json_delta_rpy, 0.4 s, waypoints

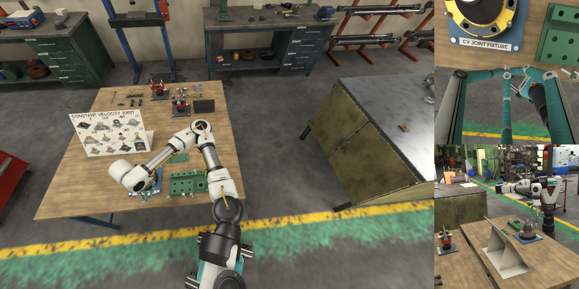R 470 -248 104, 0 0 -100, -100 5 0, 10, tips 0 -10 198, 10 6 198, -10 7 198. Base. Head -76 56. Camera 48 -78 988, 13 -54 -83, -97 -24 0

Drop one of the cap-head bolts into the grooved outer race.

{"arm": {"position": {"x": 114.6, "y": -27.2, "z": 45.0}, "rotation": {"roll": 0.2, "pitch": 0.7, "yaw": 15.2}, "grip": 0.05, "thumb": {"thumb_x": 0.0, "thumb_y": 15.9, "thumb_z": -6.3}, "index": {"index_x": -22.1, "index_y": -12.8, "index_z": -9.9}, "middle": {"middle_x": 21.8, "middle_y": -13.0, "middle_z": -9.8}}, "base": {"forward": 0.1, "left": 0.0, "turn_left": 0.0}}
